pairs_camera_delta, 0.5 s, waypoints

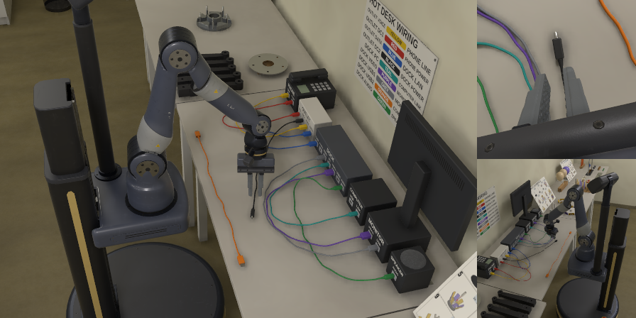R 52 101 1755, -1 92 39, -100 -1 0, 18. Base. Camera 1280, 2 -76 -65

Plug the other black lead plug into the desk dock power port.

position x=-5 y=+21 z=-6 rotation rx=-0.5 ry=+6.3 rz=+5.4 | base forward=+0 left=+0 turn_left=+0.0
